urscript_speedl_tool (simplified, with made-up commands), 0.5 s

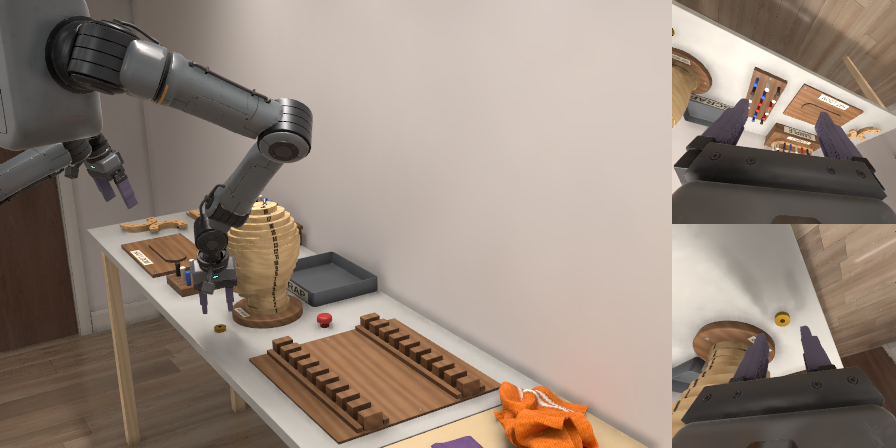R -301 753 1797, -6 93 35, -99 0 -17, 46. L -558 558 2036, 25 94 24, -70 0 71, 94. Base. Camera 818, -1 30 95, 100 4 0

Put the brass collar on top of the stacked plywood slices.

right: speedl(in_tool([-0.003, -0.004, 0.077, -0.01, 0.00, 0.01]), a=5)
right: rq_move(131)
left: speedl(in_tool([0.000, 0.000, 0.000, 0.00, 0.00, 0.00]), a=5)
left: rq_move(0)
set_base([0.000, 0.000, 0.000])
